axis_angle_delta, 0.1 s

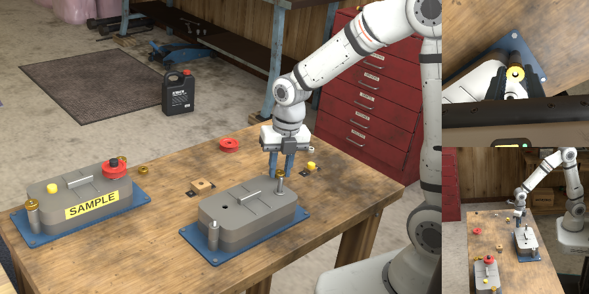R 434 134 91, 0 0 -100, -25 -97 0, 27. Base. Camera -397 703 746, 77 -37 -51, -40 -91 6

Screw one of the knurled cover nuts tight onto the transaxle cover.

position: 0.0 0.0 -0.1; rotation: 0.00 0.00 -1.00 25.0; gripper: 2.3
base: 0.0 0.0 0.0
